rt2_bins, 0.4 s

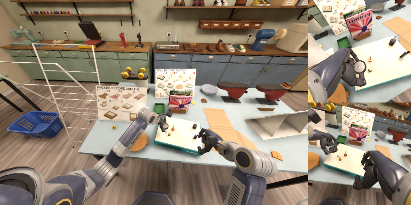R 367 -192 238, 10 40 -91, 97 -23 1, 29, tips 16 17 107, 16 77 107, 6 43 74, -10 40 66, -21 39 59. L 506 -36 152, -16 -38 -91, -99 9 14, 27, tips 16 -19 107, 17 -75 108, 6 -45 62, -10 -43 56, -22 -42 51. Base. Camera 115 6 737, 72 6 -69, 8 -100 0

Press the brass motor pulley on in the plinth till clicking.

0 126 126 129 129 127 131 179 128 128 128 128 128 128 128 128 128 128 128 128 128 128 128 134 119 89 128 128 127 225 128 128 128 128 128 128 128 128 128 128 128 128 128 128 128 128 128 128
